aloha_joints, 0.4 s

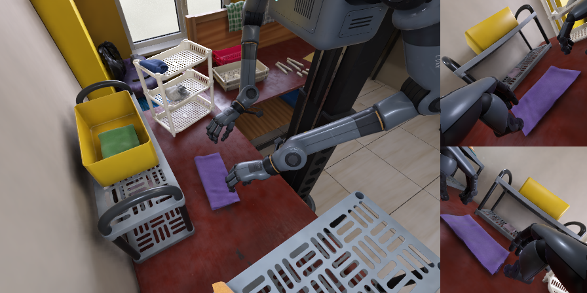R joints -6 39 -69 85 -89 -40 129, 320 -61 84, 41 17 -90, 86 26 44, 29, tips 17 24 124, 26 69 125, 6 69 125, -15 69 121. L joints -39 18 -27 100 -32 -7 36, 325 169 93, 24 -8 -97, -93 25 -25, 29, tips 17 -24 124, 26 -69 125, 6 -69 124, -15 -69 121. Torso joints 871. Base. Camera 500 534 743, -19 -63 -75, -94 33 -3
[-0.674, 0.314, -0.471, 1.740, -0.561, -0.125, 0.636, 0.30, 0.017, -0.024, 0.124, 0.026, -0.069, 0.125, 0.006, -0.069, 0.124, -0.015, -0.069, 0.121, -0.109, 0.684, -1.210, 1.487, -1.553, -0.707, 2.257, 0.30, 0.017, 0.024, 0.124, 0.026, 0.069, 0.125, 0.006, 0.069, 0.125, -0.015, 0.069, 0.121, 0.871, 0.000, 0.000, 0.000]

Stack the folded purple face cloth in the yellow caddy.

[-0.533, 0.480, -0.654, 1.915, -0.415, -0.615, 0.677, 0.30, 0.017, -0.024, 0.124, 0.026, -0.069, 0.125, 0.006, -0.069, 0.124, -0.014, -0.070, 0.121, -0.143, 0.749, -1.166, 1.608, -1.414, -0.637, 2.114, 0.30, 0.017, 0.023, 0.124, 0.026, 0.069, 0.125, 0.006, 0.070, 0.125, -0.014, 0.069, 0.121, 0.871, 0.000, 0.000, 0.000]
